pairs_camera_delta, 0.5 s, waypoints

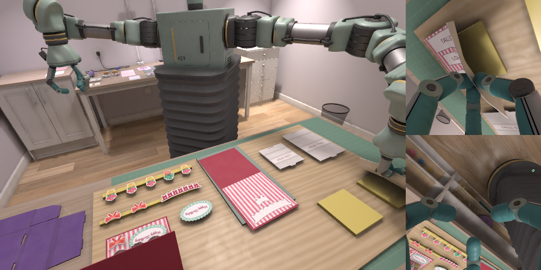R -437 -153 695, 6 85 53, 78 -37 51, 44, tips 0 -30 133, 26 15 132, -25 15 132. L 474 89 503, 36 71 61, -83 54 -13, 0, tips 0 9 145, 6 -3 145, -6 -3 144. Base. Camera 459, -6 -85 -53

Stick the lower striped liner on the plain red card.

R: position x=-1 y=+0 z=+0 rotation rx=+0.0 ry=+0.1 rz=-0.1 grip=+1 thumb thumb_x=+0 thumb_y=+0 thumb_z=+0 index index_x=+0 index_y=+0 index_z=+0 middle middle_x=+0 middle_y=+0 middle_z=+0 | L: position x=-35 y=-80 z=-38 rotation rx=+0.0 ry=-0.4 rz=-0.3 thumb thumb_x=+0 thumb_y=-7 thumb_z=-4 index index_x=-9 index_y=+5 index_z=-6 middle middle_x=+9 middle_y=+5 middle_z=-5 | base forward=+0 left=+0 turn_left=+0.0
